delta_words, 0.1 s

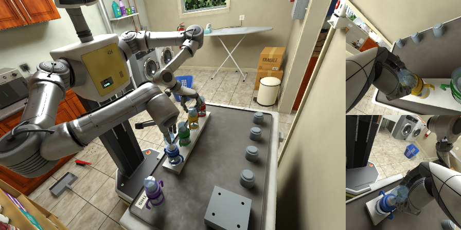R -92 461 471, 0 100 0, -6 0 100, 38, tips 14 25 134, 26 79 136, 6 79 135, -11 72 131. L 25 500 691, 2 100 0, -100 2 -5, 38, tips 14 -25 133, 25 -80 136, 5 -78 135, -12 -72 132. Base. Camera 658, -10 60 80, 99 16 0

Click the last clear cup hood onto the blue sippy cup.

R right 0 tipaway 0 close 15t505542483i497471491m500484495r500500500 L right 0 close 15t505458483i497528492m500515495 B500500500
